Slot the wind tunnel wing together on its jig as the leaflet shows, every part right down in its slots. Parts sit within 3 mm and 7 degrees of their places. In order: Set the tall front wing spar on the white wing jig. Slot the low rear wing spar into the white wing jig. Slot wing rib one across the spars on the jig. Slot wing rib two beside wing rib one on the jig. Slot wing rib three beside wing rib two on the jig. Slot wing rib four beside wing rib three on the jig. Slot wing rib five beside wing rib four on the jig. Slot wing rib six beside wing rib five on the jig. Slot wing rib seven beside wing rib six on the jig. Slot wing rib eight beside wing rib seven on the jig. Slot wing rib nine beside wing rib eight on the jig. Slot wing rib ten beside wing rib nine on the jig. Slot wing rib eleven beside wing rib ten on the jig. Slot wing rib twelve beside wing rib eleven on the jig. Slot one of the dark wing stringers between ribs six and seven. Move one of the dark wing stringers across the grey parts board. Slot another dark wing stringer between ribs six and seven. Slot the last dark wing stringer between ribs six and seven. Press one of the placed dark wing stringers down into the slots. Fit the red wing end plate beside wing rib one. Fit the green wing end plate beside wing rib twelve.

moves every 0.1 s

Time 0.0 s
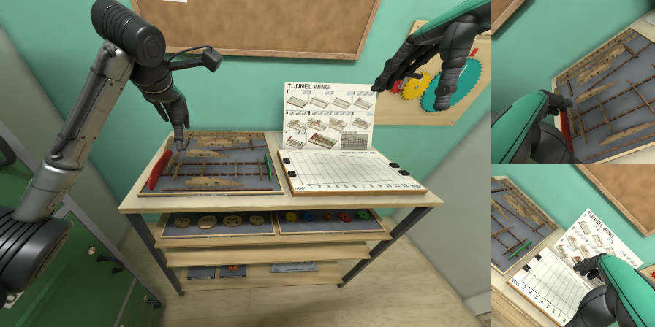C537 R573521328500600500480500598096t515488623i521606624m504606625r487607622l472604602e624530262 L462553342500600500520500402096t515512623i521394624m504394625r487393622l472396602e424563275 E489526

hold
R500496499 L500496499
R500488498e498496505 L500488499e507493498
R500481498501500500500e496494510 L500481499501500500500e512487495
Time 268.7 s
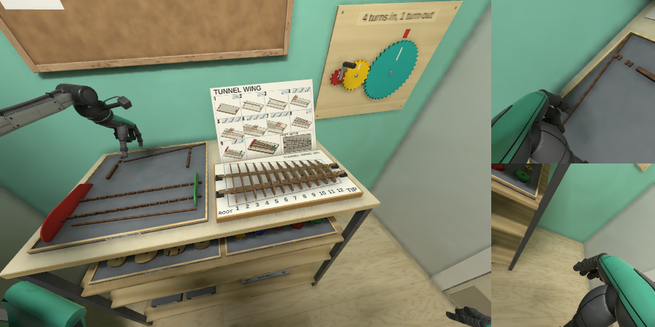C539 R621647255500600500525500597096t515488623i521606624m504606625r487607622l472604602e617540171 L392585376500598482506482402057t515504625i515410624m506456575r490460566l479461560e386535276 E515530

L503500517505492501500t500489500i500510490e505495508
L503499517505492501500t500491496i501511485
L503498517505491501500t500489490i501511487
L503500517505491501500t500488483i501510492
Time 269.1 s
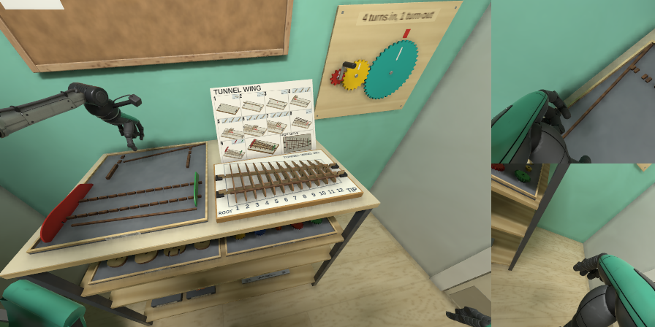C539 R621647255500600500525500597096t515488623i521606624m504606625r487607622l472604602e617540171 L393585383501599489518489402036t516491619i516423609m506456575r490460566l479461560e389534280 E515530

L503500517505492501500t500490486i501510498
L502500517505492501500t501489491i501511500
L503500517505492501500t501490497
L503500517505492501500t501490499i500505500
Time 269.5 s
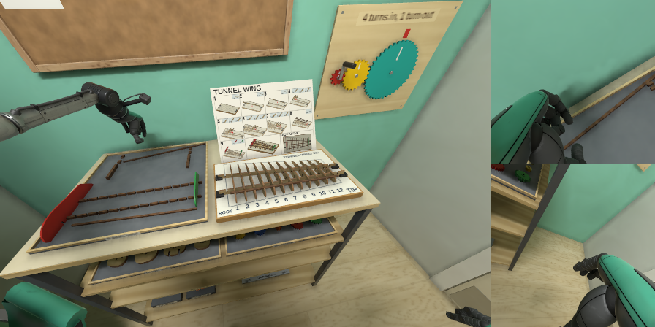C539 R621647255500600500525500597096t515488623i521606624m504606625r487607622l472604602e617540171 L394586391500600495530495405017t517478607i517434608m506456575r490460566l479461560e392533284 E515530

L503500517505492502500t501491499i500504499
L503502517505491502500
L504506516505492501500t500501500
L503513514505493501500t500502499i501504498m500500498r500500498l500500498
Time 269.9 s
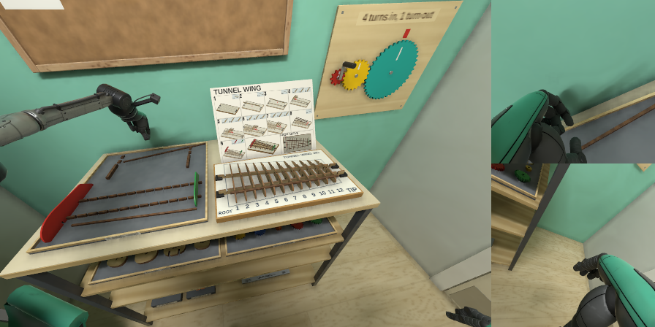C539 R621647255500600500525500597096t515488623i521606624m504606625r487607622l472604602e617540171 L395587398499600502541502409010t517472606i518437608m506457574r490460566l479461560e397533289 E515530

L502520511504494501500t500499500i500501500m501500500r499500500l501500500e509503509
L501525507t500496500m500500501r500500501e507505506
L500526503t500497500m500500501r500500501l500500501e504507503
L500527500i500502499m500500499r500500499l500500499e503508504
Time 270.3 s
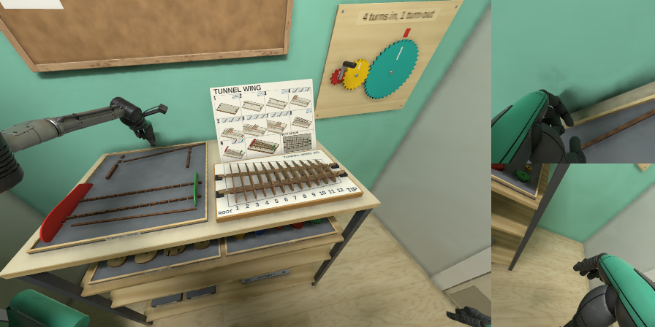C539 R621647255500600500525500597096t515488623i521606624m504606625r487607622l472604602e617540171 L395597400498600504544505411007t517469606i518438608m506457574r490460566l479461560e400535292 E515530

L500527499t500499500i500499500m500499500r500500499l500500499
L500525500r500500501l501500500
L500522500m500500501r500500501l500500501
L500513500
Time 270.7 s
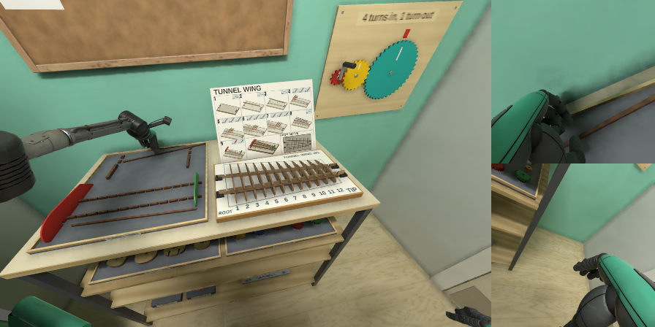C539 R621647255500600500525500597096t515488623i521606624m504606625r487607622l472604602e617540171 L395608400498600504544505410007t517469606i518437608m506456574r490460566l479461560e401539294 E515530

hold
hold
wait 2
L500500500
L500502500
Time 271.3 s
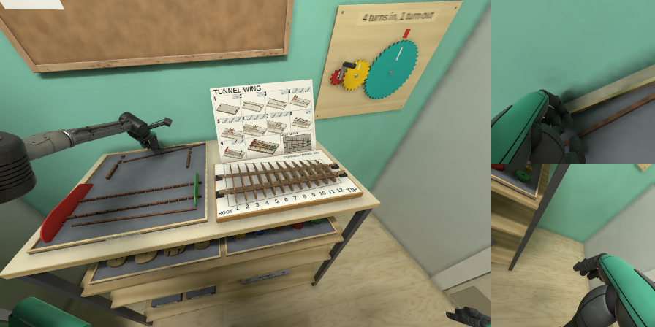C539 R621647255500600500525500597096t515488623i521606624m504606625r487607622l472604602e617540171 L395608400497600504544505411007t517469606i518437608m507456575r490460566l478461560e401539294 E515530

L500504500501500501500
L500505500502500502500
L500506500
L500506500
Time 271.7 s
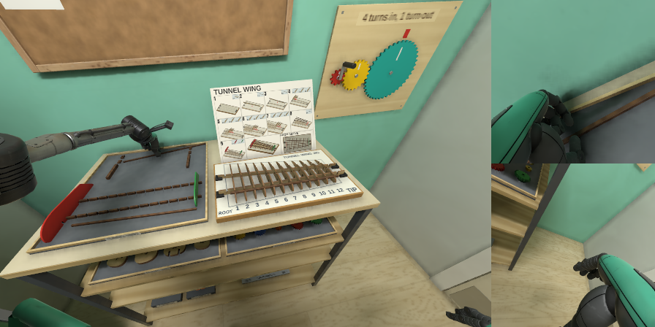C539 R621647255500600500525500597096t515488623i521606624m504606625r487607622l472604602e617540171 L395610400496600506544507411007t517469606i518437608m507456575r490460566l478461560e401540294 E515530

L500506500
L500505500
L500505500
L500505500501499500500
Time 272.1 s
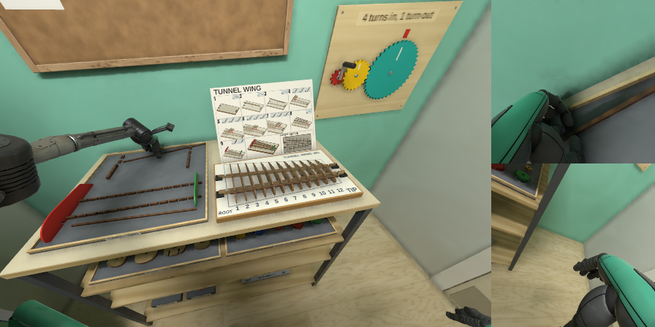C539 R621647255500600500525500597096t515488623i521606624m504606625r487607622l472604602e617540171 L395612400496600506544507411007t517469606i518437608m507456575r490460566l478461560e402541294 E515530

L500500500500500500500
L499499500
hold
hold
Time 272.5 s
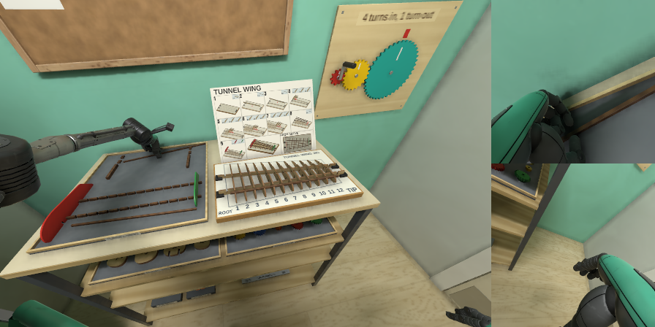C539 R621647255500600500525500597096t515488623i521606624m504606625r487607622l472604602e617540171 L395612400496600506544507411007t517468606i518437608m507456575r490460566l478461560e402541294 E515530

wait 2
L500500500
L500501500
L500503500501499500500
L500505500
L500500500500500500500
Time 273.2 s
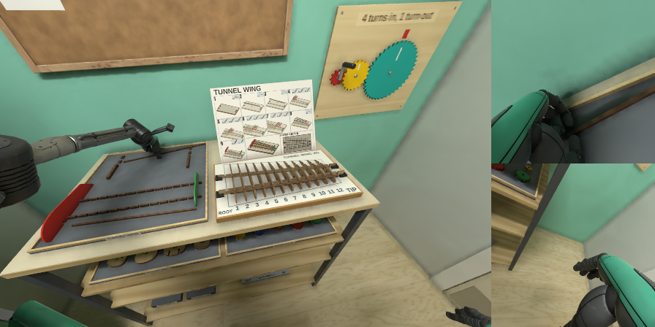C539 R621647255500600500525500597096t515488623i521606624m504606625r487607622l472604602e617540171 L395612401496600507545508411006t517468605i518437608m507457575r490460566l478461560e401541294 E515530

hold
hold
Lt501501501
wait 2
L500501500t500498501i500502500
Lt500496500i500505500
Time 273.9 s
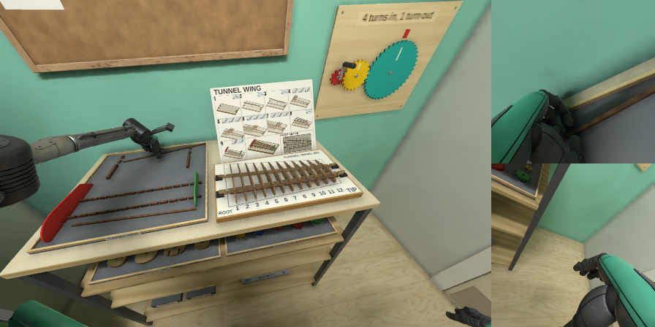C539 R621647255500600500525500597096t515488623i521606624m504606625r487607622l472604602e617540171 L395612400496600507545508411006t518468606i518437608m507457575r490460566l478461560e401541294 E515530

L500502500
L499503500t500497500i501505500
Li501505500
Lt500499501i501505500
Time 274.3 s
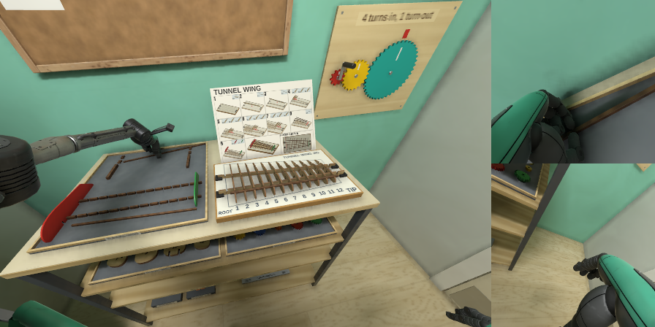C539 R621647255500600500525500597096t515488623i521606624m504606625r487607622l472604602e617540171 L395612400496600507545508411000t518464606i519443608m507457574r490460566l478461560e401541294 E515530

Lt500499501i500505500
Lt500502501i499500500
Lt500500499i500502498m500500498r500500499l501500499
Lt501498498m500500497r500500497l501500497
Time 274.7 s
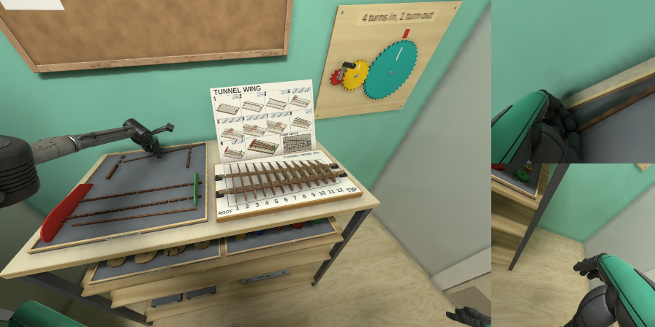C539 R621647255500600500525500597096t515488623i521606624m504606625r487607622l472604602e617540171 L395612400496600507545508411000t518464605i519446607m507457573r490460566l479461560e401541294 E515530

Lt501497499i501504499
Lt500497500m500500497r500500497l501500497
L500500500m500500497r500500497l501500497
L500491500m500500497
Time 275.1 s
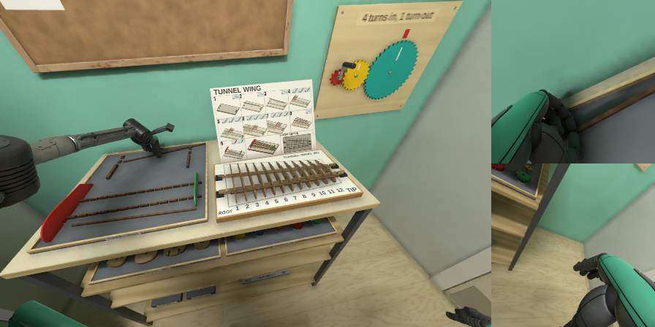C539 R621647255500600500525500597096t515488623i521606624m504606625r487607622l472604602e617540171 L395612400496600507545508411000t518464606i519446608m507456570r490460562l479461556e401541294 E515530

L500479500t500497499i500503498m500500497r500500497l500500498
L500463500
L500453499t500496498i500504498m500500497r500499498l500499498
L500447498
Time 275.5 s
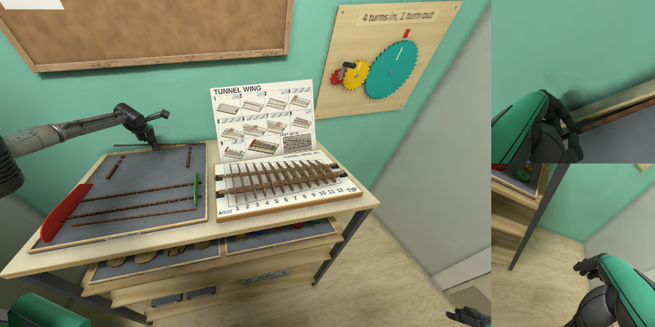C539 R621647255500600500525500597096t515488623i521606624m504606625r487607622l472604602e617540171 L395597400496600507545508411000t517464606i519447608m507456566r490460559l479460553e399537292 E515530

L501448495e493483492
L505460480i501504498m500499498r499499499l500499499e483485483
L509474463499501500500
L512488451
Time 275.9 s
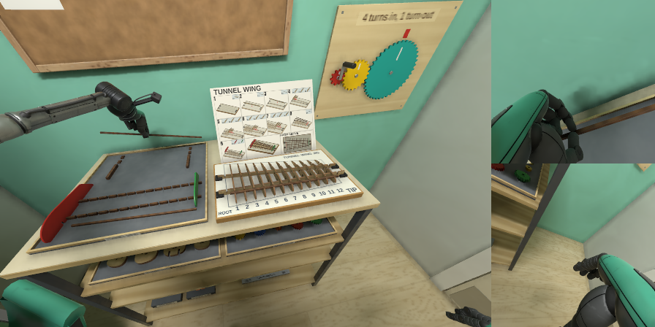C539 R621647255500600500525500597096t515488623i521606624m504606625r487607622l472604602e617540171 L398582390496600507544508410000t517464606i519447608m507455564r490459558l479459552e392532284 E515530

L516496449499501500500r500499499
L524501452499502500500
L534502458498503500500
L543501467498503500500
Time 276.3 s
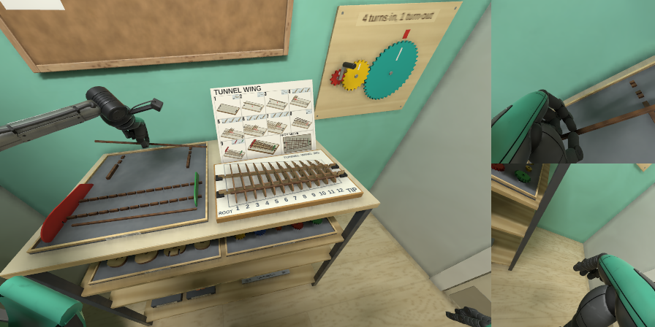C539 R621647255500600500525500597096t515488623i521606624m504606625r487607622l472604602e618540171 L410582372495600507541508409000t517464606i519447608m507455564r490458558l479459552e383536271 E515530

L549501475498503501500
L554501483498504501500
L556501489498504500500e512489520
L556501493498504500500e518486526
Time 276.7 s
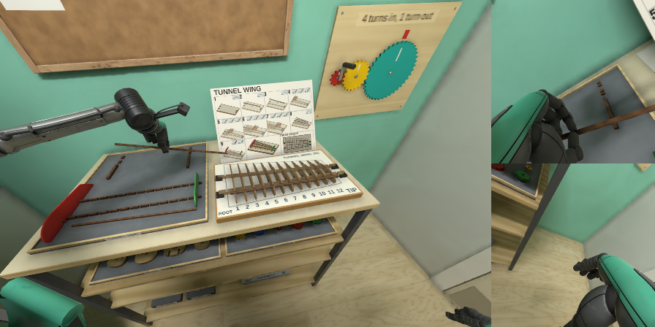C539 R621648255500600500525500597096t515488623i521606624m504606625r487607622l472604602e617540171 L431582366495600505537507407000t517464606i519447608m507455564r490458558l479459552e385535275 E515530

L556500496498504500500e522485529
L556501497498504500500e526487530
L556501499498504500500e530486529
L556500500499504500500e532487529
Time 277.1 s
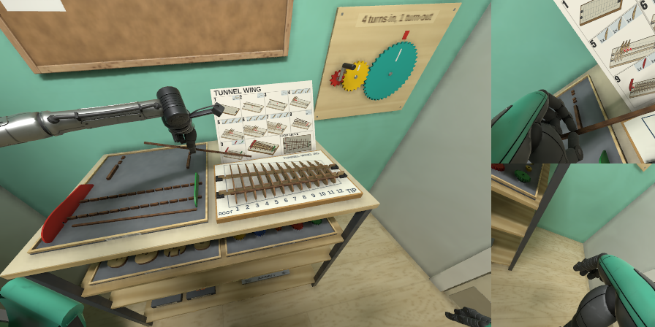C539 R621648255500600500525500597096t515488623i521606624m504606625r487607622l472604602e618540171 L454582365494600503531505405000t517464606i519447608m507455564r490458558l479459552e395529287 E515530

L556499500499504500500e535489528
L556499499499504500500e537490526
L556500499499504500500
L556499499499504500500
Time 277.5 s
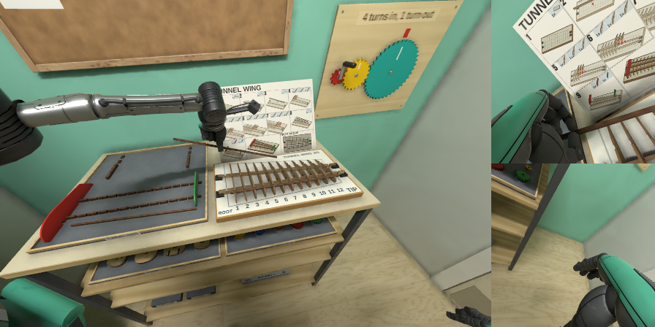C539 R621647255500600500525500597096t515488623i521606624m504606625r487607622l472604602e617540171 L477582365494600502526503404000t517464606i519447608m507455564r490458558l479459552e410524298 E515530

L555499500499504500500
L555500499499504501500e545495517
L556500499499504500500e547495514
L556501499499504500500e548497511
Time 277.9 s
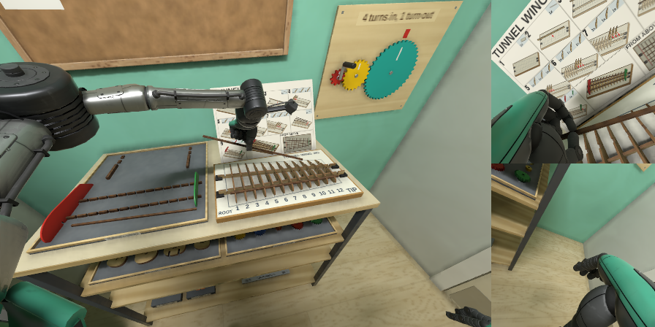C539 R621647255500600500525500597096t515488623i521606624m504606625r487607622l472604602e617540171 L501582365493600500521501402000t517464606i519447608m507455564r490458558l479459552e429523306 E515530

L552505500499504500500
L539518500
L523531500
L509533500
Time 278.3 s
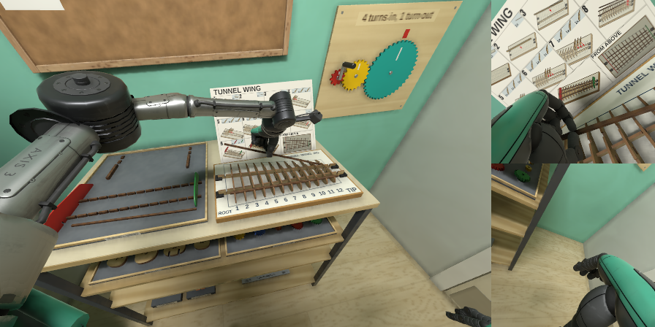C539 R621647255500600500525500597096t515488623i521606624m504606625r487607622l472604602e617540171 L514591365492600499518501402000t517463606i519447609m507455564r490458558l479459552e444526309 E515530

L502525500501501499500
L500514500t502496499
hold
L501500500500500500500
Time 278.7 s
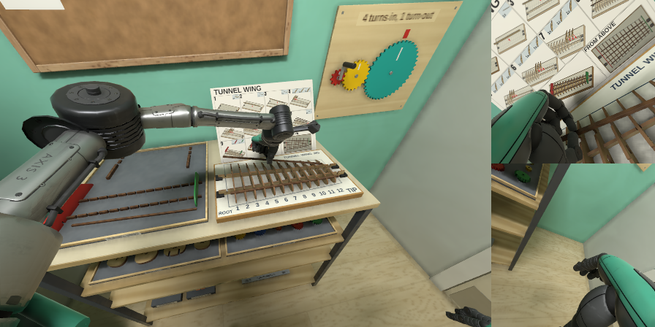C539 R621647255500600500525500597096t515488623i521606624m504606625r487607622l472604602e617540171 L515596365493600500517501402000t517463606i519446609m507455564r490458558l479459552e445530310 E515530

hold
L500498500
L500489500
L500477500e499488498
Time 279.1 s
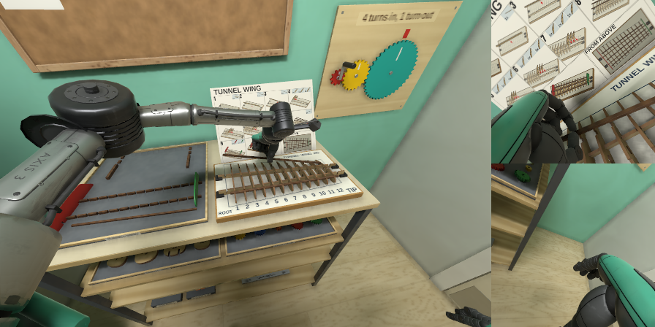C539 R621647255500600500525500597096t515488623i521606624m504606625r487607622l472604602e617540171 L515593365493600500517501402000t517463606i519447608m507455564r490458558l479459552e445529309 E515530

L497463500e495481496
L491457499e489480495
L474465498501499500500e474484494
L457481497501498499500e457491492
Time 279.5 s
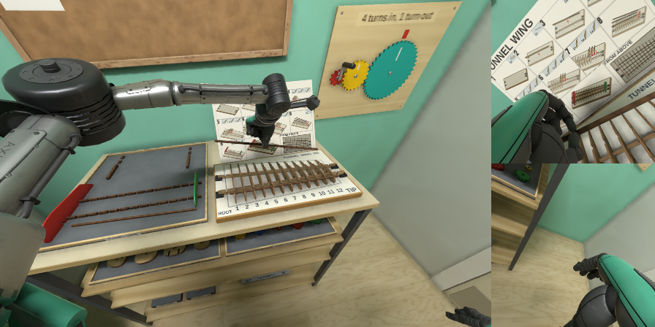C539 R621647255499600500525500597096t515488623i521606624m504606625r487607622l472604602e617540171 L508579365493600501518502402000t517463606i519447608m507455564r490458558l479459552e439522308 E515530

L446493497501498498500e449497489
L443498497501498498500e447502485
L443499497502498499500e449503482
L443500497502497499500
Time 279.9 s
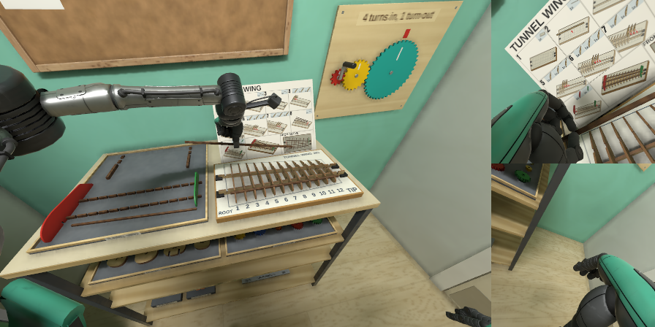C539 R621647255500600500525500597096t515488623i521606624m504606625r487607622l472604602e617540171 L485578363496600504521504402000t517463606i519447608m507455564r490458558l479459552e418522301 E515530

L444500497501497499500
L444501496501498499500
L443500497501498499500
L443500497502498499500e460513466
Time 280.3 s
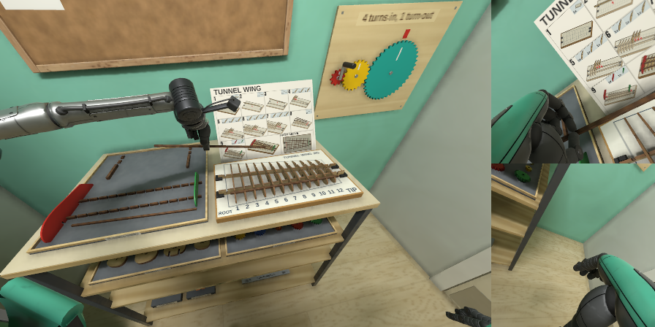C539 R621647255500600500525500597096t515488623i521606624m504606625r487607622l472604602e617540171 L462578362498600506525506403000t517463606i519447608m507455564r490458558l479459552e399527290 E515530

L444499497502497499500e464513465
L444499496502497498500e467516463
L444499496
L444500496501498499500
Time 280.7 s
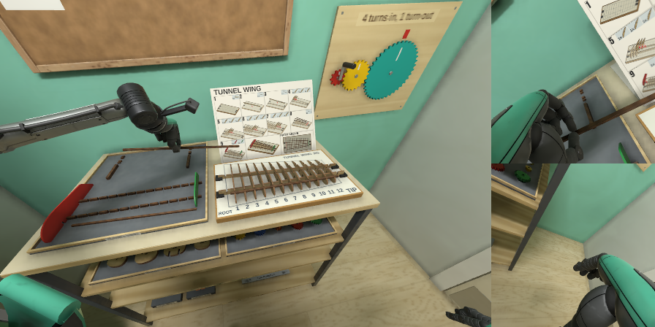C539 R621647255500600500525500597096t515488623i521606624m504606625r487607622l472604602e617540171 L439578360500600508528508404000t517463606i519447608m507455564r490458558l479459552e385534275 E515530

L444501497502498499500
L443500497502497499500
L443500497502497498500
L444500496502498498500
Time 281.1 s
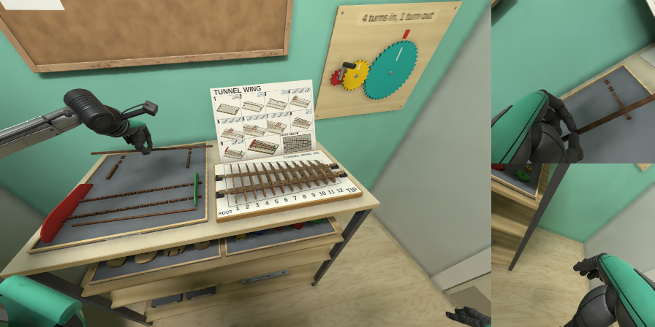C539 R621647255500600500525500597096t515488623i521606624m504606625r487607622l472604602e617540171 L416578358502599511531510406000t517463606i519447608m507455564r490458558l479459552e378541259 E515530

L446505496502498499500e493518469
L450512497502498499500
L467530499
L485546500500499500500
